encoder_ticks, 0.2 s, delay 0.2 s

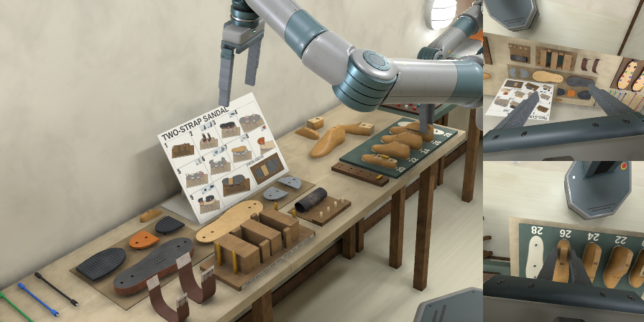R joints 67 77 -100 140 -119 74 -93, 333 -367 50, -1 0 -100, 33 94 0, 30. L joints 115 60 -84 82 -85 108 -157, 623 500 490, 20 0 -98, 0 100 0, 128. Torso joints 749. Base. Camera -21 1701 1001, 42 -78 -46, -89 -44 -8
2806,2929,916,3643,697,2891,984,30,3359,2730,1087,2978,1076,3276,260,128,749,0,0,2048

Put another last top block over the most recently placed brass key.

2796,2924,912,3636,685,2883,987,26,3359,2730,1087,2977,1076,3276,259,128,749,0,0,2048
